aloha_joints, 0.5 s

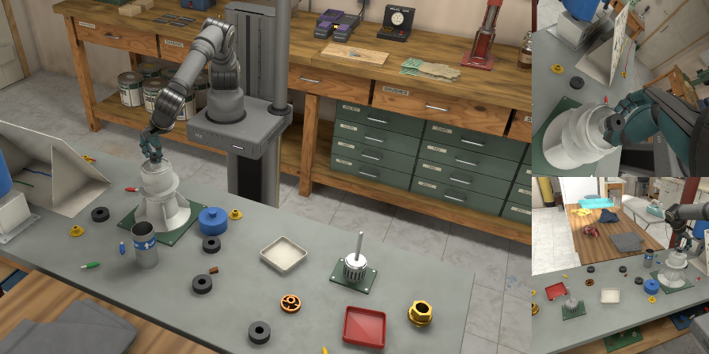R joints -29 34 -23 78 -15 86 120, 503 23 230, 3 9 -100, -32 -94 -9, 36, tips 13 16 104, 20 64 105, 5 64 105. Torso joints 575. Base. Camera 1407 797 1014, -73 -34 -60, -44 90 2
[-0.514, 0.593, -0.407, 1.354, -0.265, 1.496, 2.092, 0.45, 0.013, 0.016, 0.104, 0.020, 0.064, 0.105, 0.005, 0.064, 0.105, 0.575, 0.000, 0.000, 0.000]

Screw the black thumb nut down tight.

[-0.438, 0.184, -0.291, 1.902, -0.498, 0.705, 1.083, 0.48, 0.013, 0.014, 0.104, 0.020, 0.064, 0.105, 0.005, 0.065, 0.105, 0.575, 0.000, 0.000, 0.000]
